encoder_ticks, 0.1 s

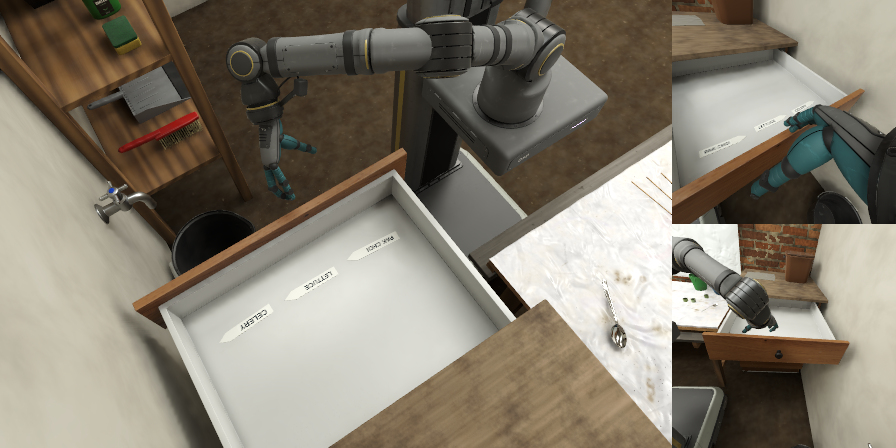R joints 81 56 -56 64 80 98 -59, 18 -486 169, 38 41 -83, 52 -84 -17, 81, tips 13 -10 103, 18 89 104, 3 90 105. Torso joints 472. Camera 487 -638 941, -40 18 -90, 53 85 -7
2971,2682,1408,2780,2960,3159,1371,81,13,-10,103,18,89,104,3,90,105,472

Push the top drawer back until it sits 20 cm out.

3016,2714,1456,2820,3098,3029,1454,81,13,-10,103,18,89,104,3,90,105,472
